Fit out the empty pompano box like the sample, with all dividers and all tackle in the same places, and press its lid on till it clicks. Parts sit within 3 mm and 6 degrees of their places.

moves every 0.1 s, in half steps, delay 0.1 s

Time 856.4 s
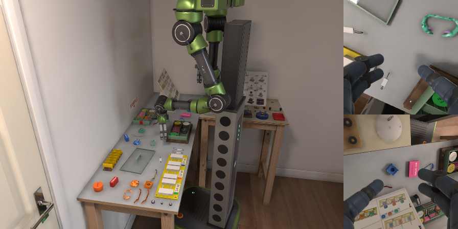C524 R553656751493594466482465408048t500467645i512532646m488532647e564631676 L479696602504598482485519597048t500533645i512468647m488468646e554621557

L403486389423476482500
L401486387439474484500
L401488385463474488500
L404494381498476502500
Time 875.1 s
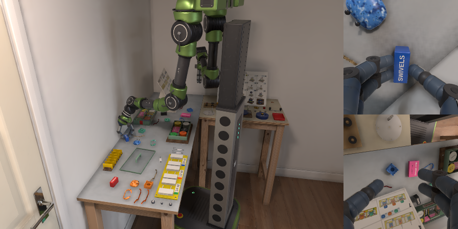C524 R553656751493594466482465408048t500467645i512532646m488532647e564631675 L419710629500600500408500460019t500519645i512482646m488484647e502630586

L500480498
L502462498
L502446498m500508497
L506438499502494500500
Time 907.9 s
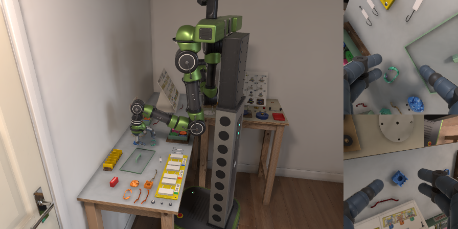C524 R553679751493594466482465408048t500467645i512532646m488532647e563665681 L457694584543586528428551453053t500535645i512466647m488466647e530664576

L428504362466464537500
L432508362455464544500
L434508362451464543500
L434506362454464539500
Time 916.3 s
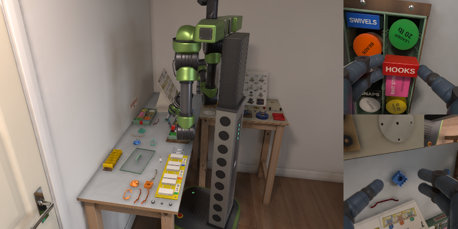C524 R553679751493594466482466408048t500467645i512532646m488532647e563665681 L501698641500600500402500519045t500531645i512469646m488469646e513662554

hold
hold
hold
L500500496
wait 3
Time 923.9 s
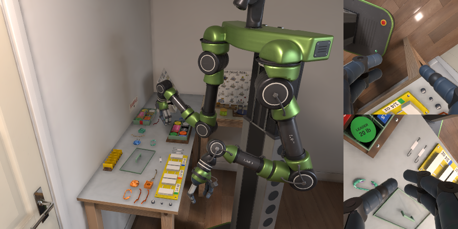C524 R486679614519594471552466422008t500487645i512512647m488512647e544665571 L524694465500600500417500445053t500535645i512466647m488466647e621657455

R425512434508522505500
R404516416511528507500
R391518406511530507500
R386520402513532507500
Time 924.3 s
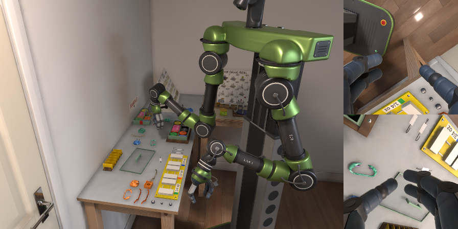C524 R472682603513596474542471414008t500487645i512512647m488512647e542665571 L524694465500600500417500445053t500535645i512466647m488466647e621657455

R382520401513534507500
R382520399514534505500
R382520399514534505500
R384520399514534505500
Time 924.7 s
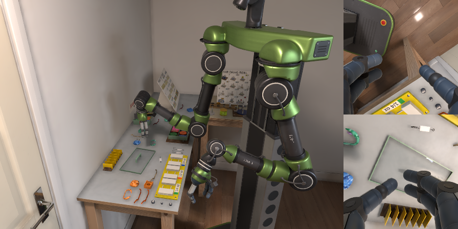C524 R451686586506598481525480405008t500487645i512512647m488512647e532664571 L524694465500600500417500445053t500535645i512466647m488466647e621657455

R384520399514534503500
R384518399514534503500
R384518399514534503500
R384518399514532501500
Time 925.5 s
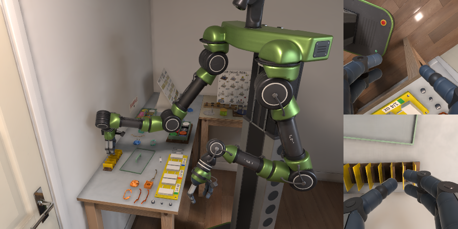C524 R410693554500600497487497401008t500487645i512512647m488512647e494648557 L524694465500600500417500445053t500535645i512466647m488466647e621657455

R467504470
hold
hold
hold
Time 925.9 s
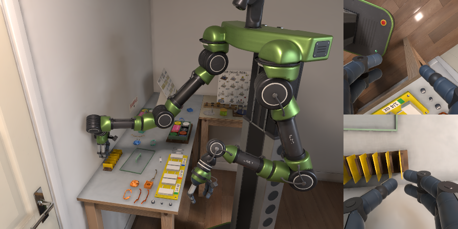C524 R403694549500600500481500402008t500487645i512512647m488512647e484639553 L524694465500600500417500445053t500535645i512466647m488466647e621657455

hold
hold
R506518499
R510538497
R512558497
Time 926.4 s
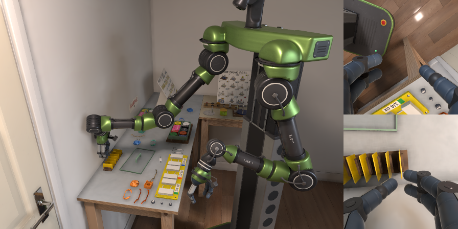C524 R403695549500600500481500402008t500487645i512512647m488512647e484639553 L524694465500600500417500445053t500535645i512466647m488466647e621657455

R508562499
R506556499
R502544500
R502526500
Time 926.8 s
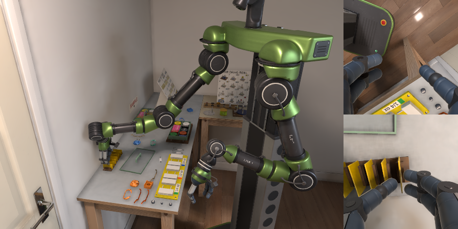C524 R405705548500600500481500402008t500487645i512512647m488512647e485639552 L524694465500600500417500445053t500535645i512466647m488466647e621657455

hold
hold
hold
hold
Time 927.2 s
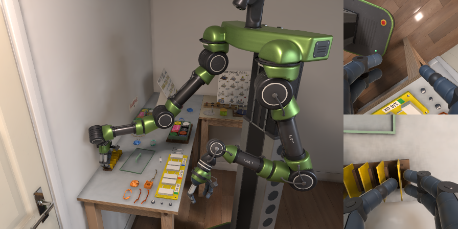C524 R405709548500600500481500402008t500487645i512512647m488512647e484639552 L524694465500600500417500445053t500535645i512466647m488466647e621657455

Rt500504500i500495500m500495500
hold
Rt500504500i500495500m500495500
Rt500504500i500495500m500495500
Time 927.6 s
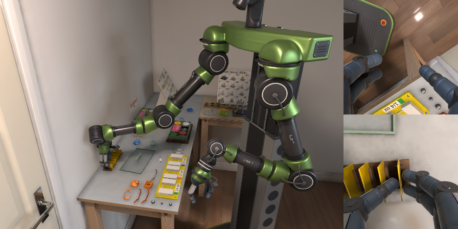C524 R405708548500600500481500402003t500489645i512509647m488509647e484639552 L524694465500600500417500445053t500535645i512466647m488466647e621657455

R502490500t500501500i500498500m500499500
R502476500t500504498i500496498m500496498
R502460500t500509495i500493496m500493496
R502446500t500512493i500491495m500490495
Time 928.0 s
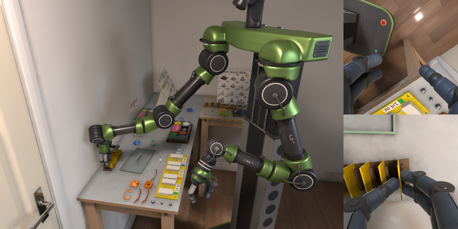C524 R405707548500600500481500402000t500490646i512507647m488507647e485639552 L524694465500600500417500445053t500535645i512466647m488466647e621657455

R509444511484500502500t500511494m500491496
R521446528457500506500t500511495
R542460557433500509500m500491496
R564476581421498510500
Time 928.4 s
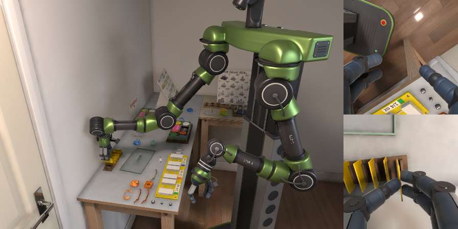C524 R406698550498600491481491402000t500492644i512506646m488506646e488643556 L524694465500600500417500445053t500535645i512466647m488466647e621657455

R582488601421498510500
R595494614429498509500
R602498621439498508500
R606500622447498507500
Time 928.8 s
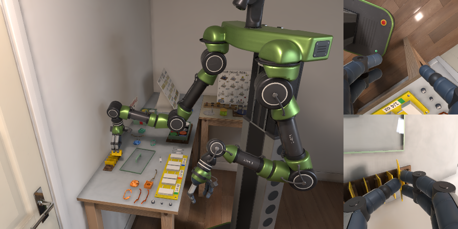C524 R418695564492585448484447417000t500492644i512506646m488506646e505655572 L524694465500600500417500445053t500535645i512466647m488466647e621657455

R606500618470498503500
R603498611504498496500
R595498594539498490500
R581496575564498485500
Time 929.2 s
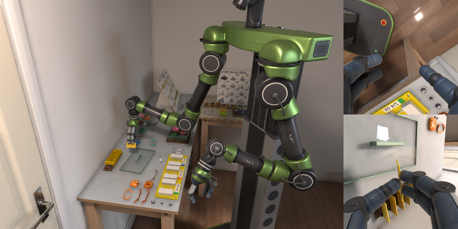C524 R437695585491572431486431429000t500492644i512506646m488506646e519660580 L524694465500600500417500445053t500535645i512466647m488466647e621657455

R574496562578498482500
R571496556584498481500
R580496563578500482500
R595496576562500484500
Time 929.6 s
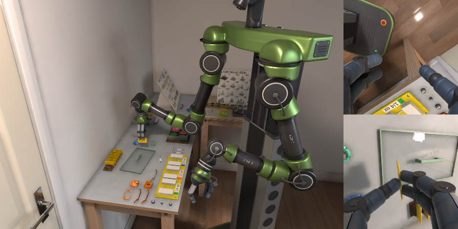C524 R451695597500594466482466408000t500492644i512506646m488506646e526663575 L524694465500600500417500445053t500535645i512466647m488466647e621657455

R611496590539500488500
R623496597517500492500
R628498598
R631498596498500496500
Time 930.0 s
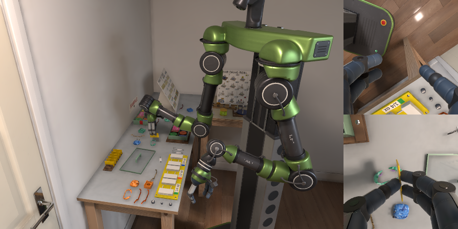C524 R469695612507599491480493402000t500492644i512506646m488506646e539665572 L524694465500600500417500445053t500535645i512466647m488466647e621657455

R633500592498500496500
R633500590498500496500
R630500586498500496500
R622500581498500496500
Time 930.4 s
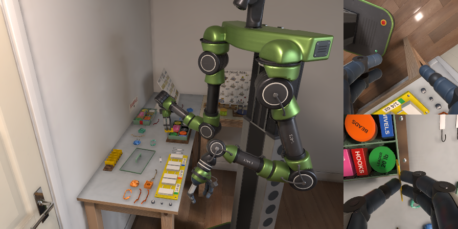C524 R493695628509599489480491402000t500492644i512506646m488506646e549665567 L524694465500600500417500445053t500535645i512466647m488466647e621657455

R605506571
R579516555500500496500
R551520535
R524514517
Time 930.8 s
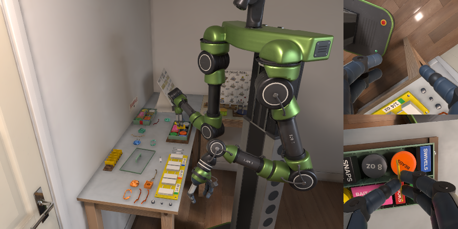C524 R512696640510599487479490403000t500492644i512506646m488506646e551665564 L524694465500600500417500445053t500535645i512466647m488466647e621657455

R509506507
hold
hold
hold
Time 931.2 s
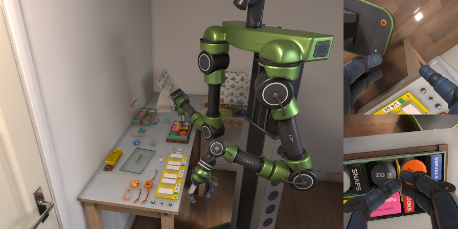C524 R515698642511599488479490403000t500492644i512506646m488506646e551665563 L524694465500600500417500445053t500535645i512466647m488466647e621657455

hold
hold
hold
R498500500
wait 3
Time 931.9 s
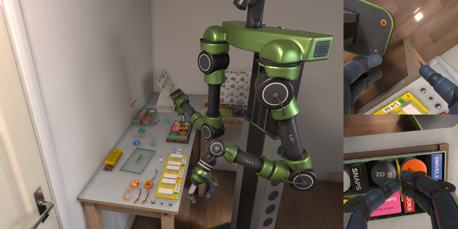C524 R515698642512599488479490403000t500492644i512506646m488506646e551665563 L524694465500600500417500445053t500535645i512466647m488466647e621657455

Rt500510496m500490495
R502502500496500500500
R502506500494500501500
R502508500
R502508498
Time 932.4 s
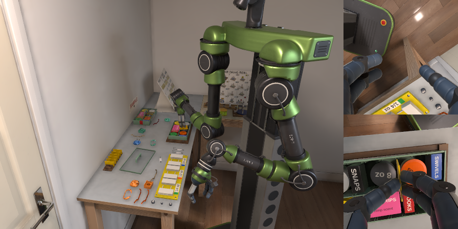C524 R515699642511598486479489403000t500492644i512506646m488506646e551665564 L524694465500600500417500445053t500535645i512466647m488466647e621657455

R500508500
R498508500
R496508500
R496510500
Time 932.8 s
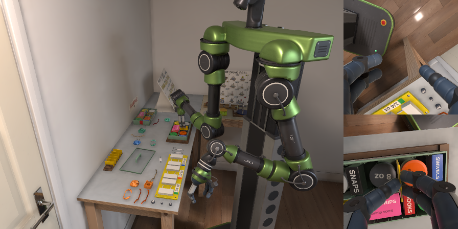C524 R515700642511598485479488403000t500492644i512506646m488506646e551665564 L524694465500600500417500445053t500535645i512466647m488466647e621657455

R500500500
R498500502
hold
hold
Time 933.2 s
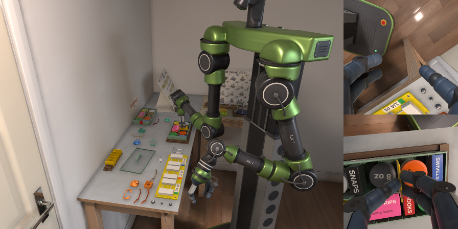C524 R515700642511598485479488403000t500492644i512506646m488506646e551665564 L524694465500600500417500445053t500535645i512466647m488466647e621657455

hold
hold
R496500500
R496494500
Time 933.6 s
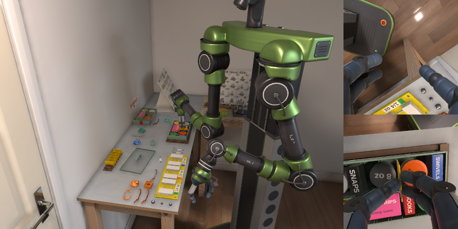C524 R515700642511598485479488403000t500492644i512506646m488506646e550665564 L524694465500600500417500445053t500535645i512466647m488466647e621657455

R496486500
R498486500
hold
hold
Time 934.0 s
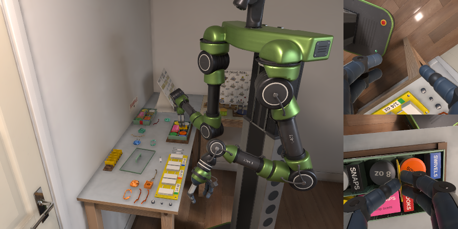C524 R514698642511598485479488403000t500492644i512506646m488506646e550665564 L524694465500600500417500445053t500535645i512466647m488466647e621657455

hold
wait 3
R504500498498500498500
R506502497498498496500
R506504497498498496500
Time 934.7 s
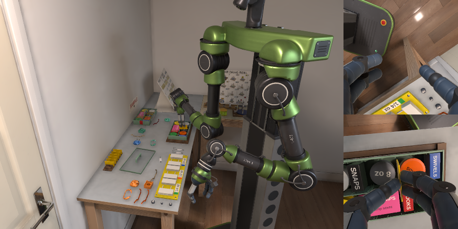C524 R514698642511598485479488403000t500492644i512506646m488506646e550665565 L524694465500600500417500445053t500535645i512466647m488466647e621657455

R504506498
R502508500
R500508500
R498508500
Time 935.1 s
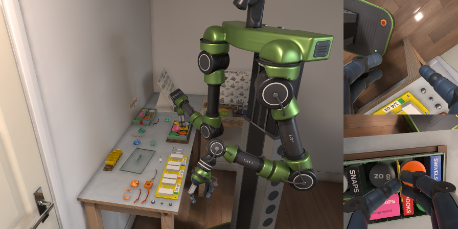C524 R515699642513598484480487403000t500492644i512506646m488506646e550665565 L524694465500600500417500445053t500535645i512466647m488466647e621657455

R496508500
R498508500
R500508500
R502508500500500502500
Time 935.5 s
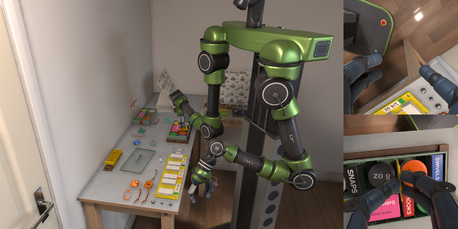C524 R514701642513598484480487403000t500492644i512506646m488506646e550665565 L524694465500600500417500445053t500535645i512466647m488466647e621657455

R502508500502500504500
R504508498503500510500
R506508499502500516500
R508510497502500518500
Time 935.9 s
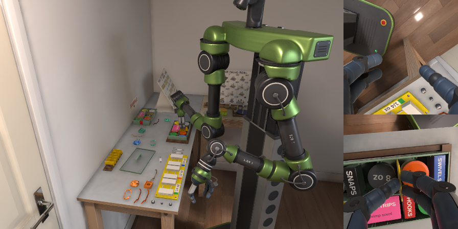C524 R515702642510598485481487403000t500492644i512506646m488506646e551665563 L524694465500600500417500445053t500535645i512466647m488466647e621657455

R508510499502500516500
R506508499503500512500
R504506500
hold
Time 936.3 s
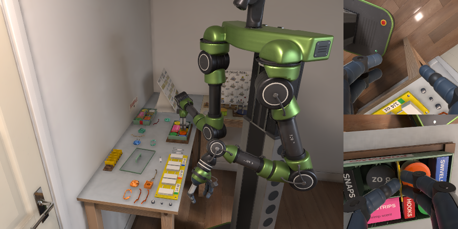C524 R516704642501599487482487403000t500492644i512506646m488506646e553665559 L524694465500600500417500445053t500535645i512466647m488466647e621657455

hold
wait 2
Rt500505498i500495498m500495498
Rt500499500i500499500m500499500
Rt500498500i500502500m500502500
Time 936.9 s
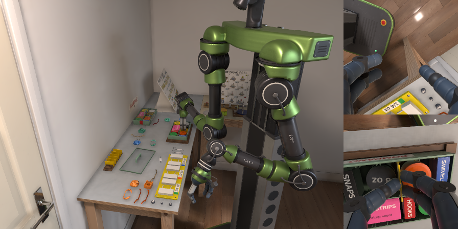C524 R516704642500599487482487403000t500492644i512506646m488506646e553665558 L524694465500600500417500445053t500535645i512466647m488466647e621657455

Rt500497500i500503500m500503500
hold
hold
Ri500502500m500503500
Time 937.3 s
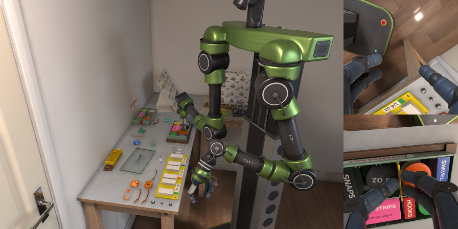C524 R516704642500599487482487403003t500489645i512509646m488509646e553665558 L524694465500600500417500445053t500535645i512466647m488466647e621657455

Rt500499500i500502500
R500494498i500502500
R500482498t500499501
R504474517504500500500t500499501
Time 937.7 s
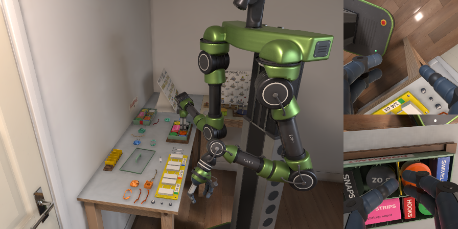C524 R516704642500599487482487403006t500488645i512511646m488511646e553665558 L524694465500600500417500445053t500535645i512466647m488466647e621657455

R509472545508500501500
R516476582514502499500i500501500m500501500
R520484617518502498500
R524490633520502498500
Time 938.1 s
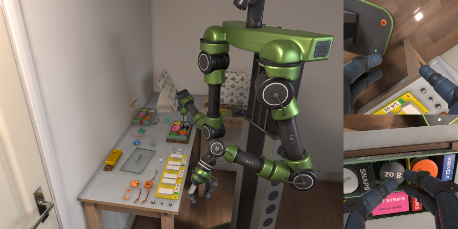C524 R517700648500600491482491402008t500487646i512512646m488512646e551665562 L524694465500600500417500445053t500535645i512466647m488466647e621657455

R524492633522500498500
R522494615520500498500
R517494590516500500500
R512494560512500499500
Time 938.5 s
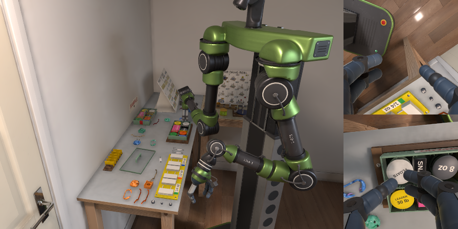C524 R521698669501600501481501402008t500487646i512512646m488512646e546665574 L524694465500600500417500445053t500535645i512466647m488466647e621657455

R507496531
hold
hold
hold
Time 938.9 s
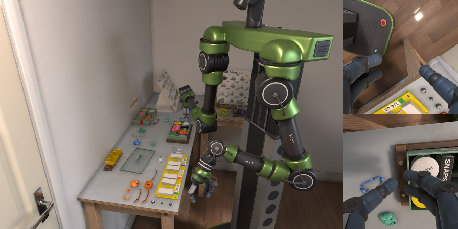C524 R523698679502600507481507402008t500487646i512512646m488512646e544665578 L524694465500600500417500445053t500535645i512466647m488466647e621657455

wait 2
Rt500495500i500504500m500504500
Rt500487500i500513500m500513500
Rt500479500i500521501m500521501
Rt500474500i500526501m500526501
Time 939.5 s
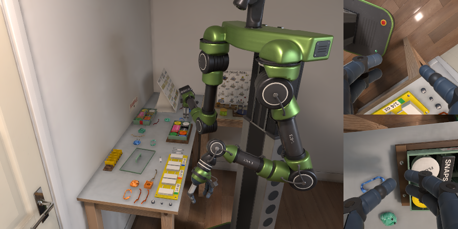C524 R523698679502600508481508402016t500483646i512516646m488516646e544665578 L524694465500600500417500445053t500535645i512466647m488466647e621657455

Rt500472500i500528500m500528500
Rt500472500i500529500m500529500
Rt500474500i500529499m500529499
Rt500475500i500523500m500523500
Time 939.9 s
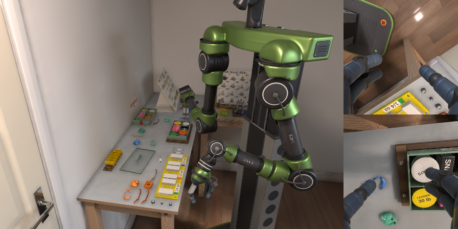C524 R523698679502600508481508402078t500451646i512547647m488547647e544665578 L524694465500600500417500445053t500535645i512466647m488466647e621657455

Rt500483499i500515499
Rt500490499i500509499m500509499
hold
Ri500503500
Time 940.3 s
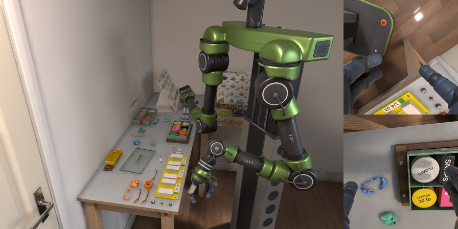C524 R523698679502600508481508402126t500427646i512570647m488570647e544665578 L524694465500600500417500445053t500535645i512466647m488466647e621657455

R500500500m500502500
R500506500
R500512500
R500516498
R502518498
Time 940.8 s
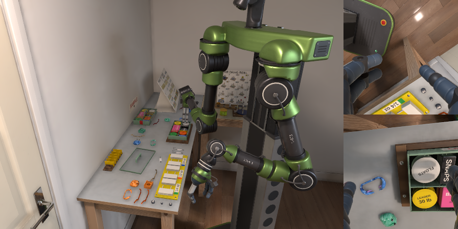C524 R523699679502600508481508402126t500426645i512573647m488573647e544665578 L524694465500600500417500445053t500535645i512466647m488466647e621657455

hold
R502506498
hold
hold
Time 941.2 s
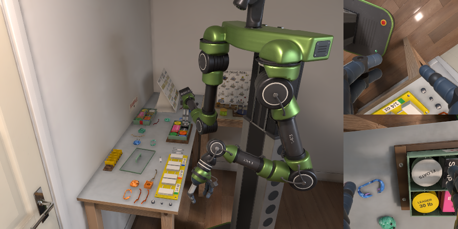C524 R523701679502600508481508402126t500426645i512573647m488573647e545665577 L524694465500600500417500445053t500535645i512466647m488466647e621657455

R500510500500502500500
R500518500
R500516500
hold
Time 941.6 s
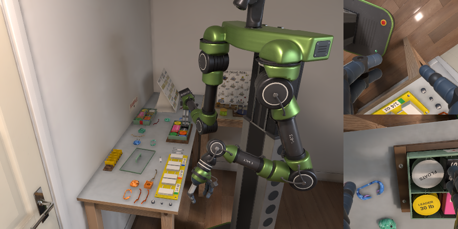C524 R523703679502600507480508402126t500426645i512573647m488573647e545665577 L524694465500600500417500445053t500535645i512466647m488466647e621657455

R500502498
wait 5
Rm500499500
R502502500
hold
R502500498i500500499
hold
